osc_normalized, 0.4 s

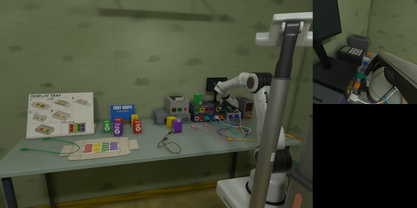R 757 -191 917, 45 0 -89, -2 -100 -1, 4, tips 28 49 154, 25 83 156, 9 64 89, -15 61 79, -31 60 72. Base. Camera -563 670 1391, 94 -21 -27, -21 -98 1

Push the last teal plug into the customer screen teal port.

[0.017, 0.004, 0.005, 0.000, 0.000, 0.000, 1.00, -0.006, -0.001, -0.004, 0.000, 0.000, 0.000, 0.000, 0.000, 0.000, 0.000, 0.000, 0.000, 0.000, 0.000, 0.000, 0.000, 0.000, 0.000]
